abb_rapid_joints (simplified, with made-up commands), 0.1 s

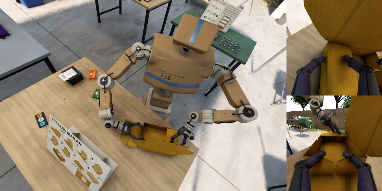R joints 59 37 -82 62 -27 58 127, 451 -119 76, 1 99 -15, 100 -1 0, 45, tips 0 -31 146, 0 30 147. L joints 89 31 -113 116 -30 -52 -109, 481 108 77, 70 -31 -65, 0 -90 43, 47, tips 0 33 147, 0 -31 146. Torso joints 470. Base. Camera 721 -193 952, -54 2 -84, -20 97 15
T_ROB_R: MoveAbsJ [58.6,37.4,-81.9,61.6,-27.1,58.1,127.3], v10, fine, tool0;
T_ROB_R: g_MoveTo 44.8;
T_ROB_R: Set_thumb [0.0,-31.1,146.0];
T_ROB_R: Set_index [0.0,30.3,146.7];
T_ROB_L: MoveAbsJ [88.6,31.1,-112.8,116.2,-30.2,-51.6,-108.7], v10, fine, tool0;
T_ROB_L: g_MoveTo 47.3;
T_ROB_L: Set_thumb [0.0,32.7,146.5];
T_ROB_L: Set_index [0.0,-31.2,146.1];
Set_torso [470.5];
Set_base [0.0,0.0,0.0];

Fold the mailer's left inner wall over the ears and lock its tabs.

T_ROB_R: MoveAbsJ [58.1,36.8,-82.3,60.6,-26.9,58.5,126.9], v60, fine, tool0;
T_ROB_R: g_MoveTo 52.3;
T_ROB_R: Set_thumb [0.0,-33.4,145.8];
T_ROB_R: Set_index [0.0,35.0,147.4];
T_ROB_L: MoveAbsJ [88.7,21.1,-110.3,111.8,-51.5,-56.1,-95.1], v400, fine, tool0;
T_ROB_L: g_MoveTo 46.1;
T_ROB_L: Set_thumb [0.0,31.7,145.5];
T_ROB_L: Set_index [0.0,-30.2,146.1];
Set_base [0.0,0.1,0.0];
